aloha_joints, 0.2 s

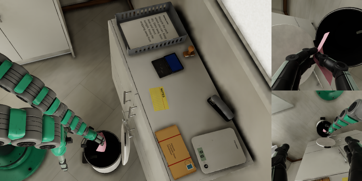R joints -16 10 10 17 -17 27 -88, 647 -186 1004, 0 0 -100, -10 99 0, 126, tips 0 -75 146, 12 74 147, -12 74 147. L joints -14 28 -6 21 6 -8 0, 735 -53 494, 56 -22 -80, -74 29 -60, 0, tips 0 3 145, 12 -5 147, -12 -2 146. Camera 867 -362 1943, 5 41 -91, 100 0 5
[-0.249, 0.488, -0.113, 0.366, 0.102, -0.146, -0.001, 0.00, 0.000, 0.003, 0.145, 0.012, -0.005, 0.147, -0.012, -0.002, 0.146, -0.276, 0.181, 0.175, 0.289, -0.302, 0.473, -1.539, 1.00, 0.000, -0.075, 0.146, 0.012, 0.074, 0.147, -0.012, 0.074, 0.147]

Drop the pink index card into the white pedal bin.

[-0.255, 0.534, -0.098, 0.321, 0.104, -0.120, -0.052, 0.00, 0.000, -0.029, 0.122, 0.012, 0.022, 0.131, -0.012, 0.021, 0.132, -0.276, 0.181, 0.175, 0.289, -0.301, 0.474, -1.540, 1.00, 0.000, -0.075, 0.146, 0.012, 0.074, 0.147, -0.012, 0.074, 0.147]
